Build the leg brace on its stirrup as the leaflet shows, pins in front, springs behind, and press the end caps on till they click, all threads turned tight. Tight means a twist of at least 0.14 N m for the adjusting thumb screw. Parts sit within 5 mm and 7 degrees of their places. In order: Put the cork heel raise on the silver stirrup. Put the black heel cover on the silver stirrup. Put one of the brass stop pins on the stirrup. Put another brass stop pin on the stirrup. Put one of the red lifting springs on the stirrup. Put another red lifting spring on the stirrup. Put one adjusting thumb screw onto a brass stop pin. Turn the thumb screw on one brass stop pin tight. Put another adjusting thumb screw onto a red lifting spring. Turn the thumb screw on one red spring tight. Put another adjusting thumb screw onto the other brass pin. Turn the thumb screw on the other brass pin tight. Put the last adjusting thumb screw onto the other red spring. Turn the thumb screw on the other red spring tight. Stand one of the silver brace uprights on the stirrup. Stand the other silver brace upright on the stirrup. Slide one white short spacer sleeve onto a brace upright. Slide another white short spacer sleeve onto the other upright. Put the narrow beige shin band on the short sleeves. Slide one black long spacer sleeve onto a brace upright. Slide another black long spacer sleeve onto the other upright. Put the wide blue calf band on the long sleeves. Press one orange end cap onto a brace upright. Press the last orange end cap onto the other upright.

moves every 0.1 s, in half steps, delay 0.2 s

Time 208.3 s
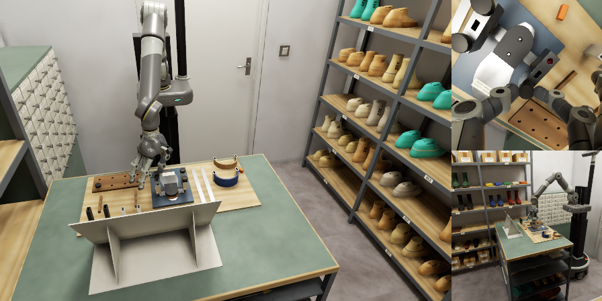C533 R435684487500600500424500435019t500477676i530598675m500520678r470596675e433548560

R500498500500602500500
R499498501499602501500e534506507
R499498501499600501500
R499498501500600500500
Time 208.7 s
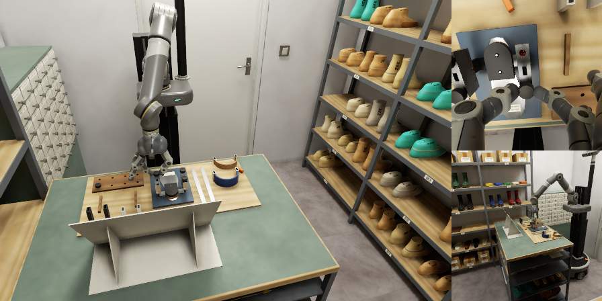C533 R435684487500600500400500508019t500477676i530595676m500520678r470595676e441549561

R500498500500602500500
R500498500500602500500
R500498500500600500500
R499498501500600500500
